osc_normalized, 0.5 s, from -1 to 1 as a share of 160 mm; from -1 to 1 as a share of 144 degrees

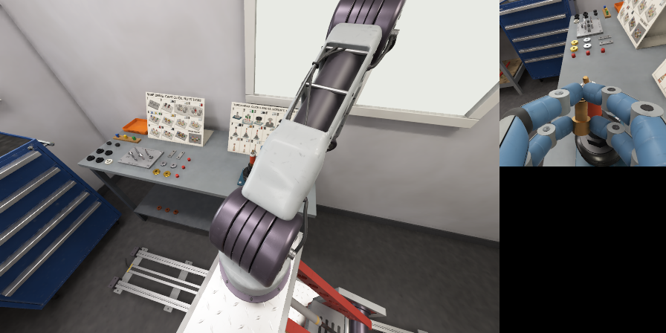R 327 -432 1019, 89 23 -39, 17 -97 -17, 0, tips 19 -6 146, 18 7 146, -18 13 147, -18 -17 147. Base. Camera 160 117 1518, 28 -63 -72, -91 -41 0

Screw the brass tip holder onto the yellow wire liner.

[0.182, 0.017, 0.172, -0.032, -0.137, -0.041, 1.00, 0.000, 0.000, 0.000, 0.000, 0.000, 0.000, 0.000, 0.000, 0.000, 0.000, 0.000, 0.000, 0.000, 0.000, 0.000]
